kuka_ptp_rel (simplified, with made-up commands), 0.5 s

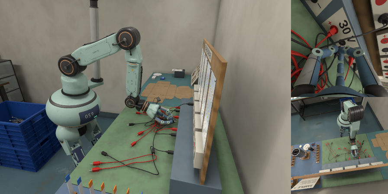R joints -22 54 125 3 -74 58, 512 217 51, 87 31 -39, 48 -75 46, 4, tips 0 -12 146, 4 2 143, -9 10 147. Torso joints 283. Base. Camera 860 -543 556, -52 75 -40, 82 57 -1

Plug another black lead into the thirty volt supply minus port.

PTP_REL {A1 0.15, A2 0.33, A3 -3.69, A4 -0.10, A5 3.41, A6 -0.18}
SET_thumb({thumb_x 0.0, thumb_y 3.8, thumb_z -1.8})
SET_index({index_x -4.9, index_y -2.0, index_z -4.0})
SET_middle({middle_x 5.1, middle_y -2.8, middle_z -4.5})
